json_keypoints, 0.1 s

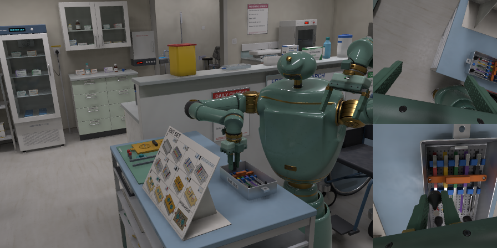R 452 -143 90, -1 -2 -100, -95 31 0, 23. L 477 262 389, 41 -17 -90, -38 -93 1, 110. Base. Camera 1574 505 679, -75 -60 -29, -61 79 -5
{"right": {"points": [452.6, -140.7, 209.6, 472.0, -149.2, 89.6, 431.2, -135.9, 89.7]}, "left": {"points": [427.7, 282.8, 496.1, 452.3, 201.8, 389.0, 501.5, 322.1, 388.3]}, "base": [0.0, 0.0, 0.000]}

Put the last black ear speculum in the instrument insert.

{"right": {"points": [456.6, -81.1, 208.1, 471.8, -88.7, 88.1, 441.7, -74.9, 88.0]}, "left": {"points": [427.6, 282.9, 496.0, 452.2, 201.8, 389.0, 501.5, 322.2, 388.2]}, "base": [0.0, -0.1, 0.000]}
